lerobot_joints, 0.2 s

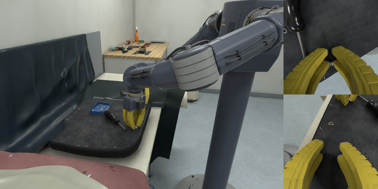R joints 36 29 -53 101 -121 71 -65, 521 3 95, 1 77 -64, 100 1 2, 31. L joints 77 38 -104 102 -130 81 -2, 557 193 79, 4 -3 -100, -73 -68 -1, 7. Camera 548 957 563, -3 -92 -39, -100 3 1
{"right_j1.pos": 35.6, "right_j2.pos": 29.5, "right_j3.pos": -52.7, "right_j4.pos": 100.9, "right_j5.pos": -121.2, "right_j6.pos": 71.1, "right_j7.pos": -65.4, "right_grip.pos": 28, "left_j1.pos": 77.3, "left_j2.pos": 38.2, "left_j3.pos": -103.9, "left_j4.pos": 102.2, "left_j5.pos": -129.7, "left_j6.pos": 81.4, "left_j7.pos": -2.0, "left_grip.pos": 7}

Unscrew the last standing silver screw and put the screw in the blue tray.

{"right_j1.pos": 35.4, "right_j2.pos": 29.3, "right_j3.pos": -52.8, "right_j4.pos": 100.2, "right_j5.pos": -121.0, "right_j6.pos": 71.1, "right_j7.pos": -65.6, "right_grip.pos": 27, "left_j1.pos": 73.3, "left_j2.pos": 39.2, "left_j3.pos": -98.5, "left_j4.pos": 102.2, "left_j5.pos": -134.8, "left_j6.pos": 86.4, "left_j7.pos": 25.9, "left_grip.pos": 6}
